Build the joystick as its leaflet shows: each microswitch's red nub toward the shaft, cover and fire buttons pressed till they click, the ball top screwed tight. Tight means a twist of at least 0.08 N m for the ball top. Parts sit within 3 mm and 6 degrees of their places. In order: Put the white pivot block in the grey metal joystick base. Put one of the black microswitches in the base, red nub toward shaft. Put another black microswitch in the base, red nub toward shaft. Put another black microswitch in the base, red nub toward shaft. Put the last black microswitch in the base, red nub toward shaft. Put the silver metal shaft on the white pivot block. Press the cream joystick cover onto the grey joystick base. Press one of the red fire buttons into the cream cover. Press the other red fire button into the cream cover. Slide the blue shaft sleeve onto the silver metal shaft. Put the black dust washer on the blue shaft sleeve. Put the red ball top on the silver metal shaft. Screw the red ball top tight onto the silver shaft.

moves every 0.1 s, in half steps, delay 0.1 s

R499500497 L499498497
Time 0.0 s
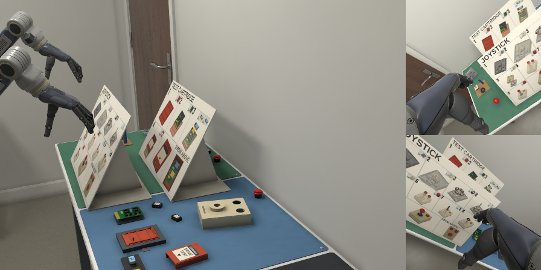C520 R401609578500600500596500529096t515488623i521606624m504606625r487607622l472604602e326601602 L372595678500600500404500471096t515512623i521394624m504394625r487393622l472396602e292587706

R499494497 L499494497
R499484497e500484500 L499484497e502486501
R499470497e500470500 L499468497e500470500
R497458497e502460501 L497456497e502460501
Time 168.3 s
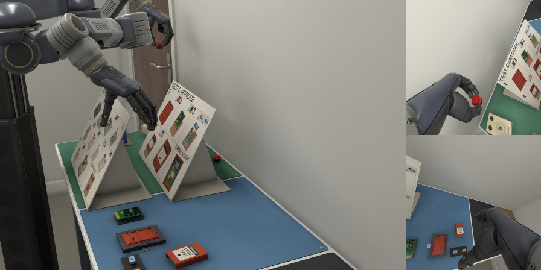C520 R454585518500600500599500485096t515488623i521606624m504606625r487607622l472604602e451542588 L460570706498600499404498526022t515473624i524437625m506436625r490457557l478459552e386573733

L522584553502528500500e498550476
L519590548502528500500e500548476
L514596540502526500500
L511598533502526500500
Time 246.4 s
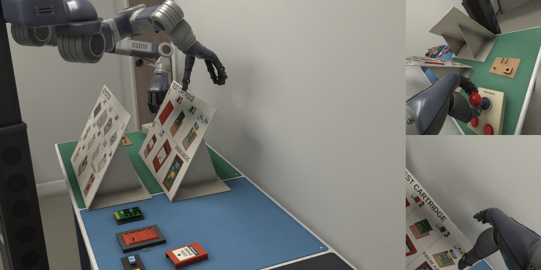C520 R496585606500600500580500559096t515488623i521606624m504606625r487607622l472604602e444542653 L449638724501600500521500598027t515475624i524433625m506433625r490458556l478458551e386569733

hold
L498500499500498500500t500492499i499504499m500504499
L498500499500496500500t499500500i500501500m500501500
L498498499500496500500t500501500i500498500m500498500
L500498497500492500500t500502500i500497500m500497500
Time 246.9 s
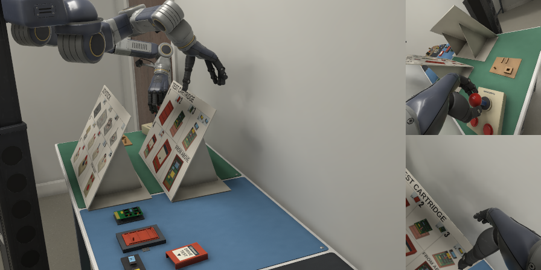C520 R496585606500600500580500559096t515488623i521606624m504606625r487607622l472604602e444542653 L449638724500600500519500598029t515477624i524432625m506432626r490458556l478458551e386570733

L500498497500468500500t500503500i500496500m500496500
L497498498500442500500t500505500i500494500m500494500r500501502l500501501e440512520
L496498499500418500500t500503500l500502504
L497500498500404500500t500502500r500501506l500501503e397518520
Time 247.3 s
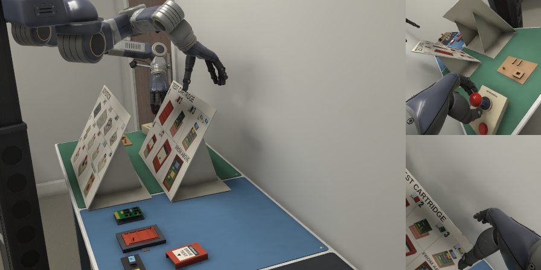C520 R496585606500600500580500559096t515488623i521606624m504606625r487607622l472604602e444542653 L449638724500600500478500598039t515481624i524426625m506426626r490459558l478459553e373572737

L497500498500398497500m501499500r500501504l501501505
L498498499500398497500l501501504e404506508
L500496497498410499500r500500502l501501504
L501498496500422500500r500500502l500500502e452476507
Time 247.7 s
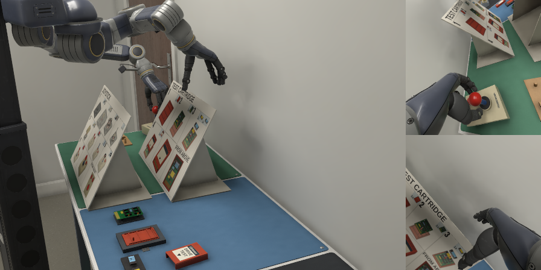C520 R496585606500600500580500559096t515488623i521606624m504606625r487607622l472604602e444542653 L449638724500600500418500557041t515481624i524425625m506425626r490460562l479461558e353573740

L501500496500428500500r500500502l500500502
L498498496500432500500r500500502e479482504
L498498496498436499500r500500502
L498498496498438499500
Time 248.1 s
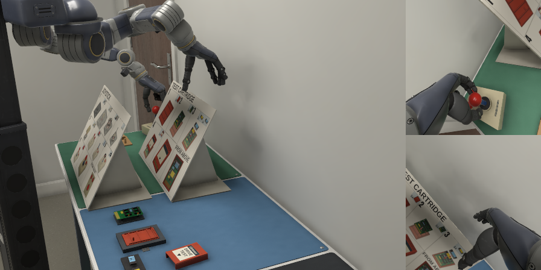C520 R496585606500600500580500559096t515488623i521606624m504606625r487607622l472604602e444542653 L449638724500600500400500509041t515481624i524425625m507425626r490460565l479461560e348569741

L498500496500434500500
L501500498502426501500
L503498500503418500500
L501498498501408498500e550568470
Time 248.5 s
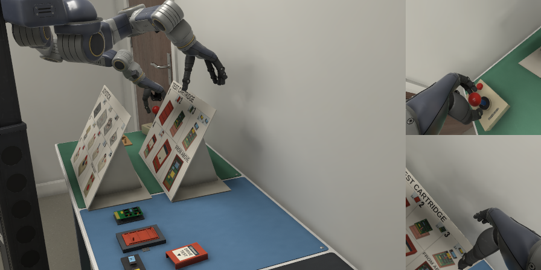C520 R496585606500600500580500559096t515488623i521606624m504606625r487607622l472604602e444542653 L449638724500600500411500455041t515481624i524425625m507425626r490460566l479461560e350581737

L500498500500398500500
L500498500502394501500e594548465
L498500499500394503500
L498500499500394503500e602526457
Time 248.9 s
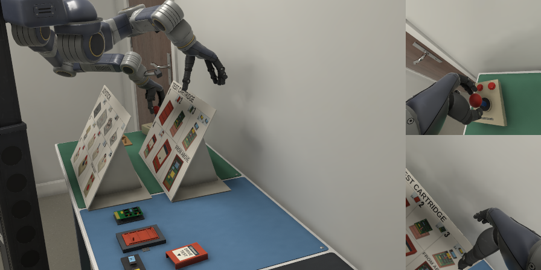C520 R496585606500600500580500559096t515488623i521606624m504606625r487607622l472604602e444542653 L449637724502600500469500405041t515481624i524425625m507425626r490460566l479461560e367592729

L498502496500398503500t500495500i500505500m500506500
L498502496500412503500
L495502496499434502500t500495500i500505500m500506500e557502470
L495500496500466500500t500496500i500505500m500506500
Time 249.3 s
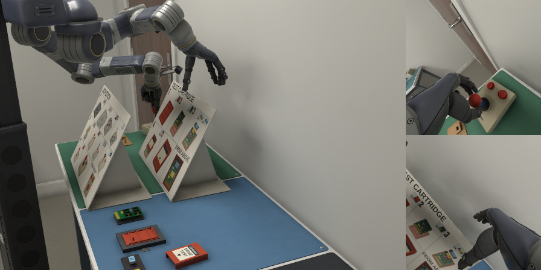C520 R497585606500600500580500559096t515488623i521606624m504606625r487607622l472604602e444542653 L449638724501600500533500406032t515477624i524430625m507430626r490460566l479461560e383595720

L497498498502498501500t500499500i500505500m500501500
L498498499500532503500t500501500i500505500
L498498499500562500500i500503500
L497500500500584500500t500492498i499502499m500505498l500500499e428490539
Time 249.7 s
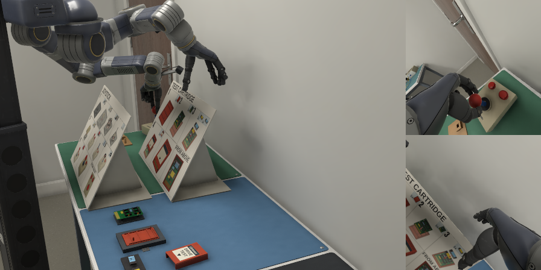C520 R496585606500600500580500559096t515488623i521606624m504606625r487607622l472604602e444542653 L449638724501600501513500401030t515478625i524434626m507431626r490460566l479461560e379595723

L497500500500598500500t501486497i499503499m500507498r500500497l500500497
L497498498500604500500t501484497i499504499m499508498l501500497e406472545
L498498496500606500500t500484496i499506498r500500497
L497500498500606500500t500484496i499508498m499509497r500500497l501499497e411452536
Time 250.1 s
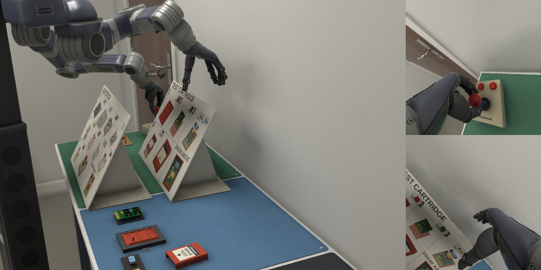C520 R496585606500600500580500559096t515488623i521606624m504606625r487607622l472604602e444543653 L449638724500600501440501420027t516475624i524433626m506432626r490460563l479461557e359589732

L498500499498602499500
L498498499498592499500m500510497r500500497
L498498499498584499500r500500497l500500498e474424531
L498500499498576499500
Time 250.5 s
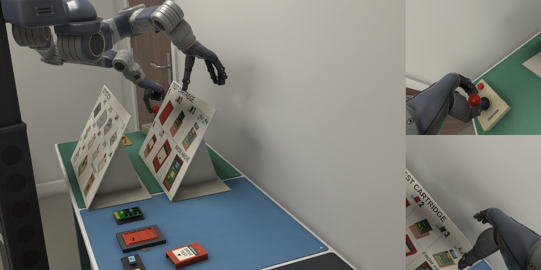C520 R496585606500600500580500559096t515488623i521606624m504606625r487607622l472604602e444543653 L449638723500600501402500480026t516475624i524434625m506433626r490460560l479460554e348575739

L499498502500566500500
L500498503500560500500t499485496m500509497r499499498l500499498
L502498501500560500500
L500498500500564500500
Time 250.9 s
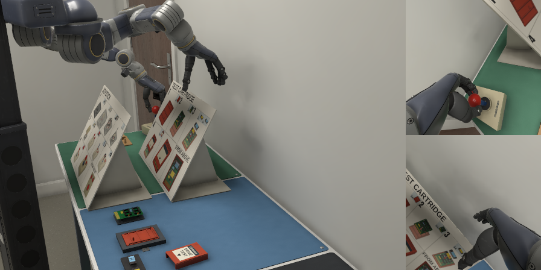C520 R496585606500600500580500559096t515488623i521606624m504606625r487607622l472604602e444543653 L449638724500600501404500528027t515475624i524434625m506433626r490459557l479459552e349567742

L501498498498570499500r500498499l500499499e528560483
L501498498500576500500
L498498499502588501500
L500498497502600501500
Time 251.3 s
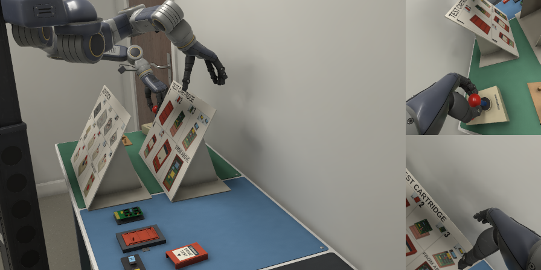C520 R496585606500600500580500559096t515488623i521606624m504606625r487607622l472604602e444543653 L449638724501600500436500577027t515475624i524434625m506433626r490458556l478458551e359576739

L500498497500606500500
L501498498502602501500e616474479
L501498498502588501500
L498496499502568501500
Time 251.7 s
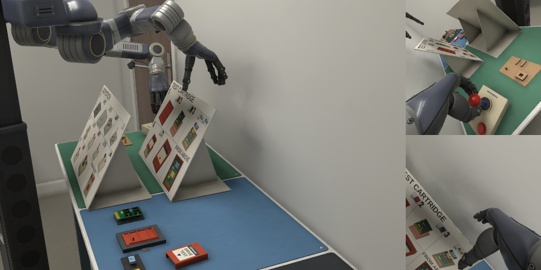C520 R496585606500600500580500559096t515488623i521606624m504606625r487607622l472604602e444542653 L449638724501600499505501600027t515475624i524434625m506433626r490458556l478458551e381572735

L497496498502538501500
hold
L497498500
hold
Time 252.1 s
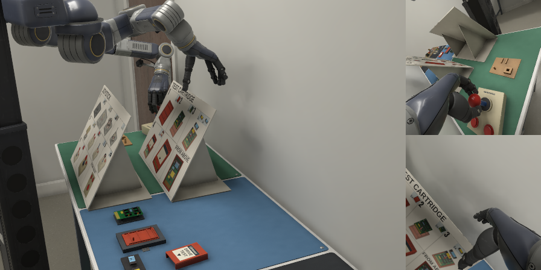C520 R496585606500600500580500559096t515488623i521606624m504606625r487607622l472604602e444542653 L449638724500600499522501598027t515475624i524434625m506433626r490458556l478458551e386571733

hold
L500498497501498498500t500489498i499505499m500507498
L500498497501496498500t500497500i500501500m500502500
L498498499500496500500t500501500i500499500m500499500
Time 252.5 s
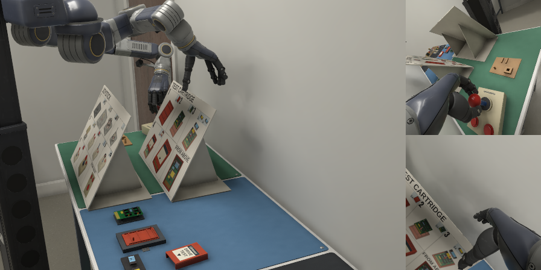C520 R496585606500600500580500559096t515488623i521606624m504606625r487607622l472604602e444542653 L449638724501600500521500598027t515475624i524434625m506433626r490458556l478458551e386571733

L497500500500492500500t500502500i500498500m500498500
L498500499500468500500t500503500i500496500m500496500e472504511
L497498498500442500500t500504500i500495500m500495500
L497498498500418500500t500504500i500493500m500494500r500502503l500501501e413520522
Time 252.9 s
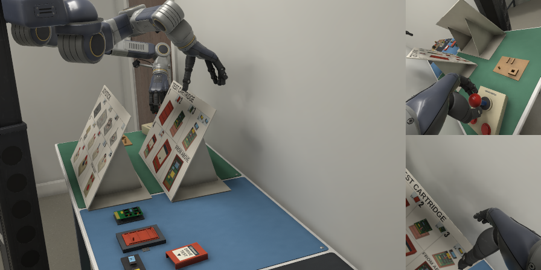C520 R497585606500600500580500559096t515488623i521606624m504606625r487607622l472604602e444542653 L449638724500600500503500600033t515478625i524431626m506429626r490458556l478458551e383572734

L497500498500402500500t500502500r500502506l501502505
L497500498500396500500m500499500r500502505l500502504e396518512
L500498497500398497500l500500504
L500498497500408497500r500500502l500501504
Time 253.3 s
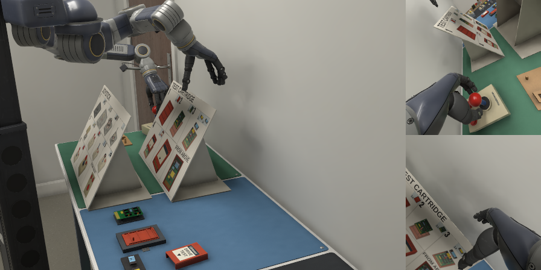C520 R496585606500600500580500559096t515488623i521606624m504606625r487607622l472604602e444542653 L449638724500600500428500569041t515481625i524425626m506425626r490460562l478460555e356576739

L500498497500420500500r500500502l501501504e449484504
L498500496500426500500r500500502
L498500496498428499500r500500502e470518490
L499498494498428499500r500500502e478562473
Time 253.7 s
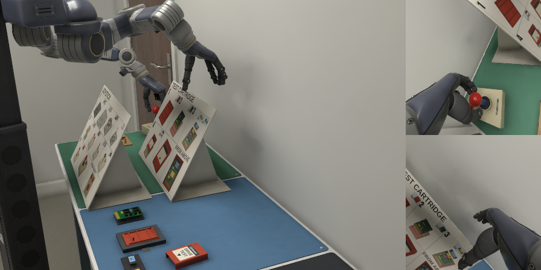C520 R496585606500600500580500559096t515488623i521606624m504606625r487607622l472604602e444542653 L449638724500600500402500518041t515481625i524425626m506425626r490460564l479461559e347576739

L500498497500424500500r500500502
L500498497502418501500
L501498498500414500500
L501500498500406500500
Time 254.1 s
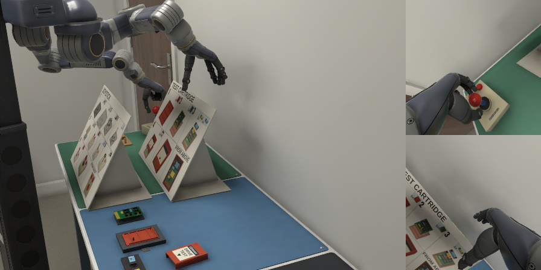C520 R496585606500600500580500559096t515488623i521606624m504606625r487607622l472604602e444542653 L449638723501600499409501458041t515481625i524425626m506425626r490460566l479461559e348590732

L500500500502398501500
L498500499502394501500e592540464
L497502498500394503500e603516472
L498502499500394503500e608504473
